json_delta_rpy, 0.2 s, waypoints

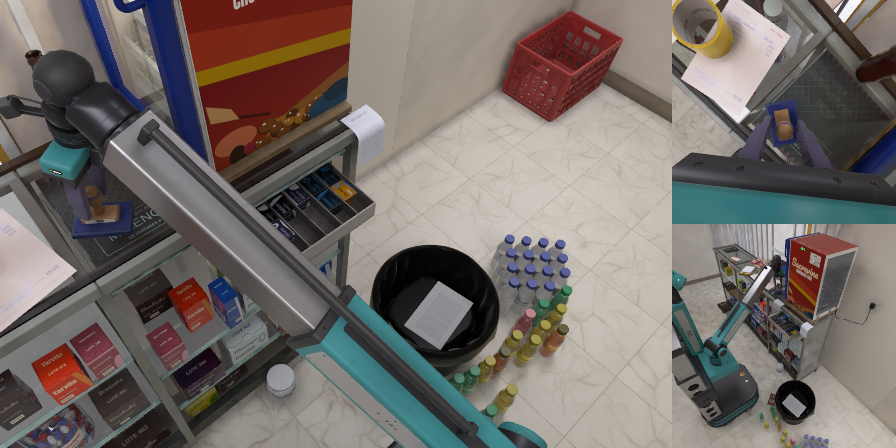R 800 238 1044, 16 12 -98, 60 -80 0, 46. Camera 96 337 1786, 43 -41 -80, -66 -75 3

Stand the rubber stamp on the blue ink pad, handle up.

{"arm": {"position": {"x": 0.1, "y": 0.0, "z": -0.1}, "rotation": {"roll": -0.1, "pitch": 0.1, "yaw": 0.0}, "grip": 0.52}}
